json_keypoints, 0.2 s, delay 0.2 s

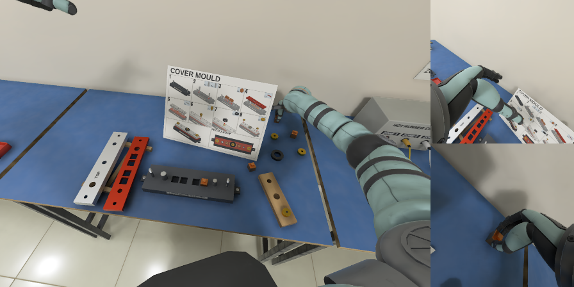R 636 -482 29, 3 -2 -100, 89 -46 3, 19, tips 13 23 104, 20 54 106, 5 54 105. L 461 98 511, 41 -75 -52, -86 -51 7, 81, tips 13 10 103, 18 -89 104, 3 -89 105. Base. Head -16 45. Camera 128 -23 580, 60 -19 -78, -27 -96 3
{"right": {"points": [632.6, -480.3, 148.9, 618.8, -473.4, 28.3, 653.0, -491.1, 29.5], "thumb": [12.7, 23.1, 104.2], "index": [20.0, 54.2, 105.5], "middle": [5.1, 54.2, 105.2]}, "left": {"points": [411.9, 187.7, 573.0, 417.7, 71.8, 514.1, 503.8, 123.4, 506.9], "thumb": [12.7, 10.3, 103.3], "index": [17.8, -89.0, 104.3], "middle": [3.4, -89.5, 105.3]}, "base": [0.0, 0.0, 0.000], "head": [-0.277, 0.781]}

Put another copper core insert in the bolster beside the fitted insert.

{"right": {"points": [632.6, -480.1, 167.8, 625.7, -476.8, 47.5, 646.0, -487.3, 48.3], "thumb": [14.5, 41.3, 98.6], "index": [18.2, 44.0, 102.2], "middle": [5.0, 45.8, 101.8]}, "left": {"points": [411.9, 187.6, 573.0, 417.8, 71.8, 514.1, 503.8, 123.4, 507.0]}}
